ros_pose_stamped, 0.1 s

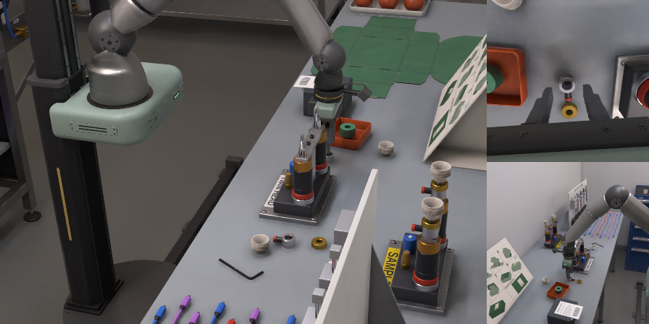R 564 37 51, 0 0 -100, 2 -100 0, 43. Base. Camera 940 -1644 999, -29 82 -50, 95 31 -4
pose: {position: {x: 0.5643, y: 0.0370, z: 0.0506}, orientation: {x: 1.000, y: 0.011, z: -0.001, w: 0.001}}
gripper: {position: 0.0431}
base: {forward: 0.0000, left: 0.0000, turn_left: 0.000}

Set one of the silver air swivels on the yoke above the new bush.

pose: {position: {x: 0.5643, y: 0.0370, z: 0.0456}, orientation: {x: 1.000, y: 0.009, z: -0.001, w: 0.000}}
base: {forward: 0.0000, left: 0.0002, turn_left: 0.000}
